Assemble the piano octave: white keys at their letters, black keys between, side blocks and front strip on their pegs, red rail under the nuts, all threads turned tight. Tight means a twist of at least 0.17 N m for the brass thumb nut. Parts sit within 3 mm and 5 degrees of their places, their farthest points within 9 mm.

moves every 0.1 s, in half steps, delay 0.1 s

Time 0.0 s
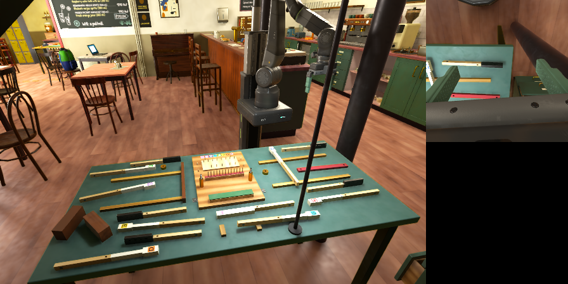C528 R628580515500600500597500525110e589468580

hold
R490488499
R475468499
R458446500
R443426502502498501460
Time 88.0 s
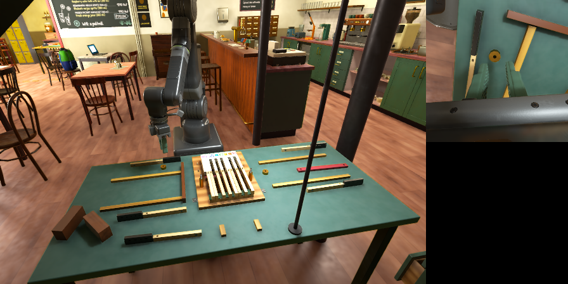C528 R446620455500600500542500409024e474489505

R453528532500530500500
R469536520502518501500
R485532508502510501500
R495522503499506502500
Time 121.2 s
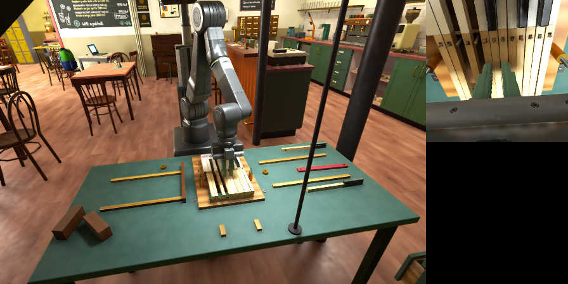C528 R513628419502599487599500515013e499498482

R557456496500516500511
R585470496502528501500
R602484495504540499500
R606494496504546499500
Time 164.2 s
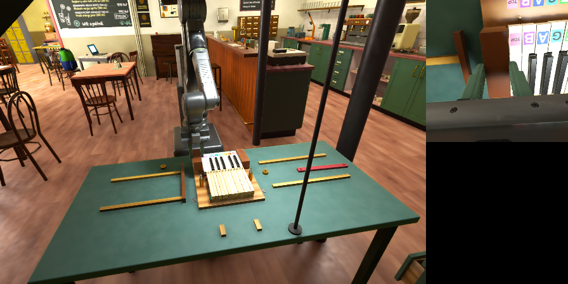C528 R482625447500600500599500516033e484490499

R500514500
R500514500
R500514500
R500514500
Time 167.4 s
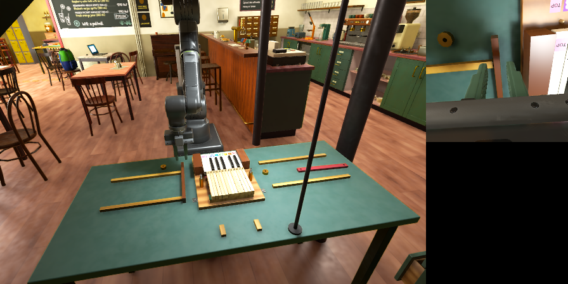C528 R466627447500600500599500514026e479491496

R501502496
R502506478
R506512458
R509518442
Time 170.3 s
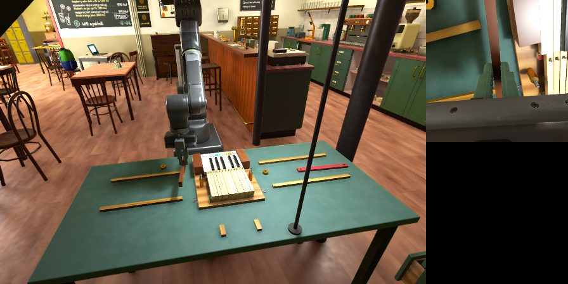C528 R472620431500600500600500496010e481493489

R542478548500554500500
R544490549500554500500
R543496550501554498500
R543498550501556498500
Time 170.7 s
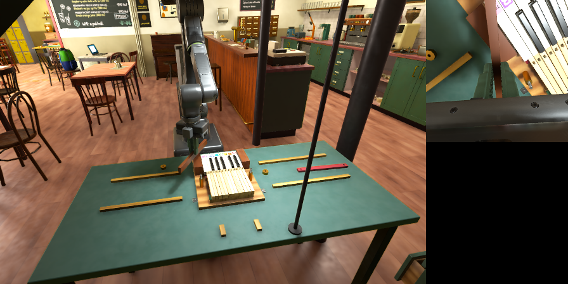C528 R482615441499600500590500456010e481489503

R546498549501556498500
R546500549500554500500
R543502550500554500500
R543504550501556498500
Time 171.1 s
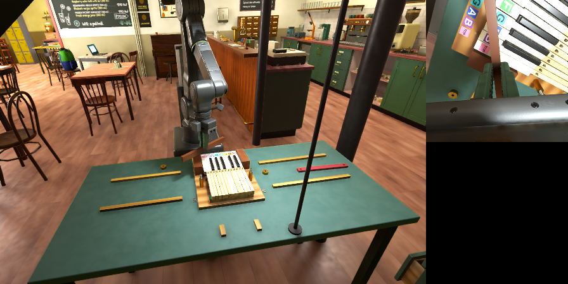C528 R490615450499600500568500427010e481488512

R544508549501554498500
R546518549501552498500
R545528547501548498500
R528540531500536500500
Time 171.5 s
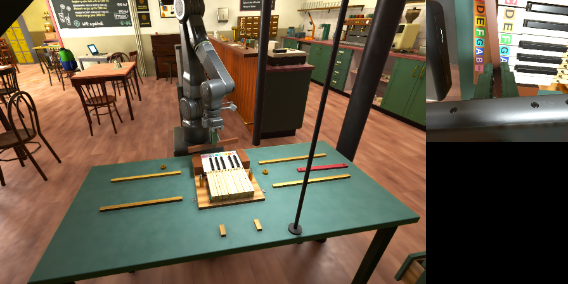C528 R502618463500600500529500404010e479488517

R512546514500522500500
R505540506501510498500
R501526502
R498512499
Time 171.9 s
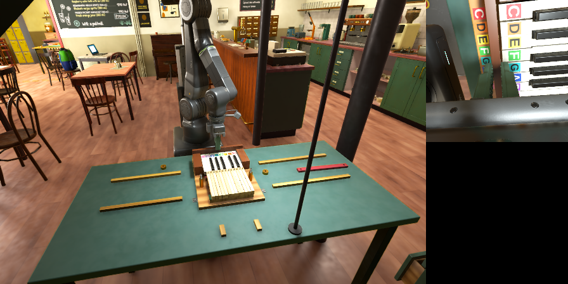C528 R505627466500600500516500401010e486489510

R499502498500500500500
R500500500
hold
hold
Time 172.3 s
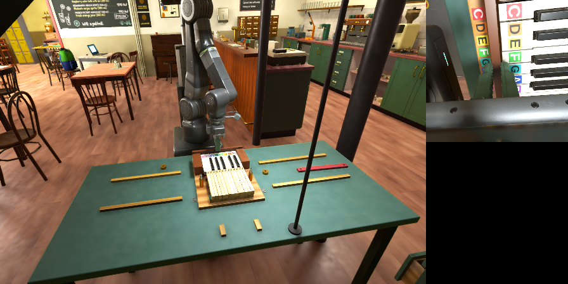C528 R505628466500600500516500401010e488489508

R498508499
R499516498
R501516498
R500512500
R499508502
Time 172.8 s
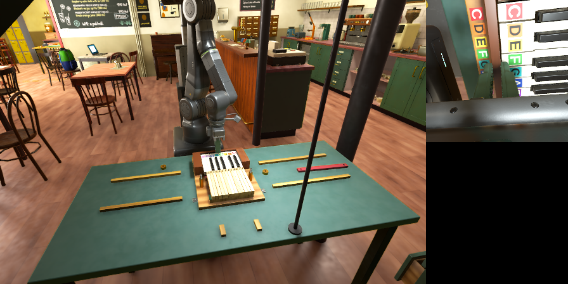C528 R505631466500600500516500401010e490490505

R500508500
R498506499
R498506499
hold
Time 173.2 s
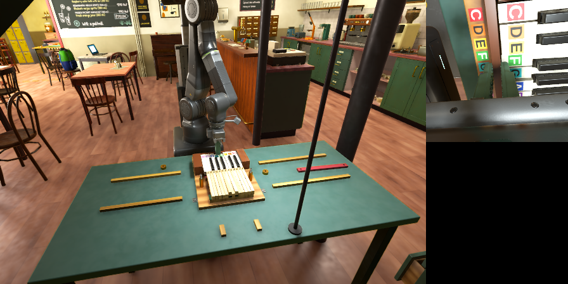C528 R505633466500600500516500401010e492491503

hold
R499502502500500500510
R499500502500500500504
hold
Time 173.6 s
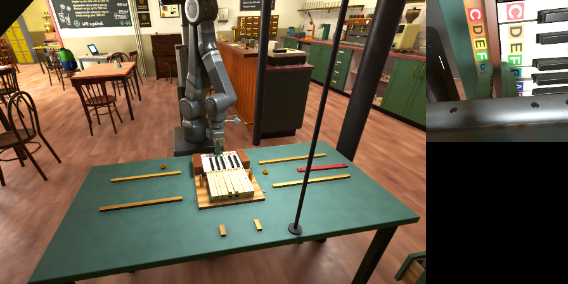C528 R504633465500600500515500401010e492491503

hold
hold
hold
hold
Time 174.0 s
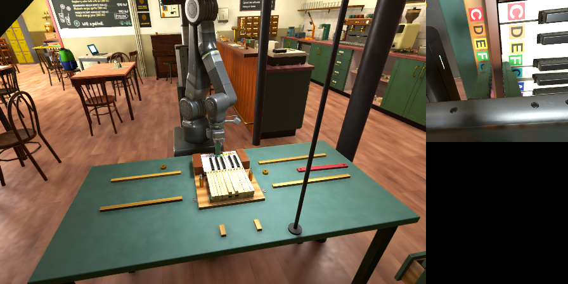C528 R504633466500600500515500401014e493491503

R499480502
R499468504500500500485
R498486506
R501514504
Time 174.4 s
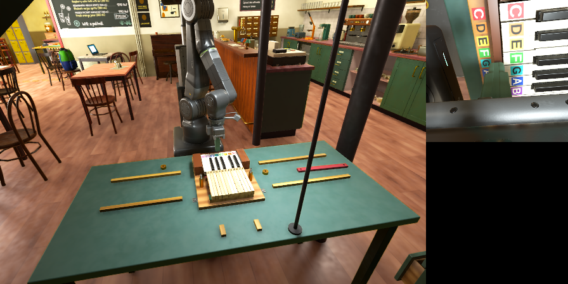C528 R504629466500600500515500401000e489489507

R501522502
R500516500
R500512500
R500512500
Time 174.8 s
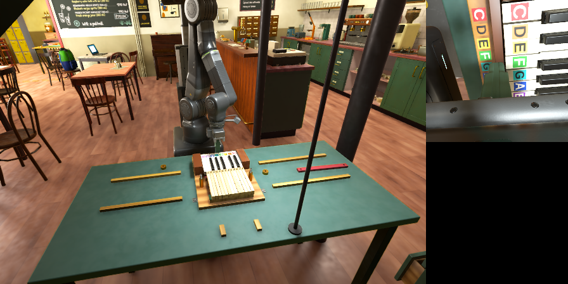C528 R504633467500600500515500401000e492490504

R500514500
R498514499
hold
hold
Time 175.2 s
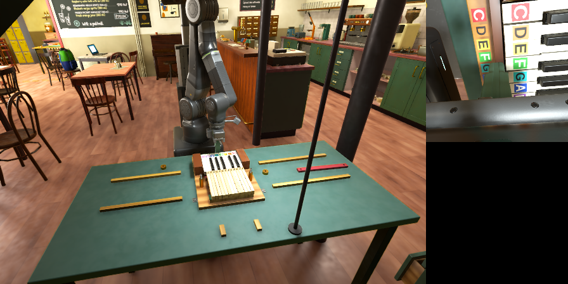C528 R505633467500600499515499401000e493491503

R500496500
R502476499
R518446497
R541430495500500500534
R576446489
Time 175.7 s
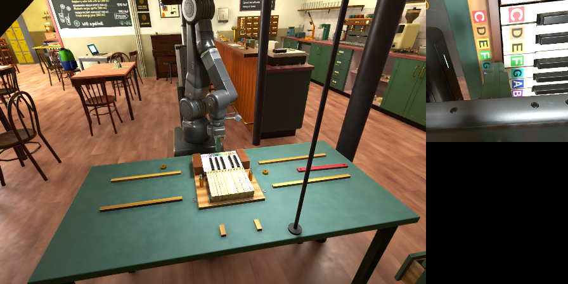C528 R506628466500600500515500401000e488489509

R610472482
R625490479502502501500
R625498479
R625500481
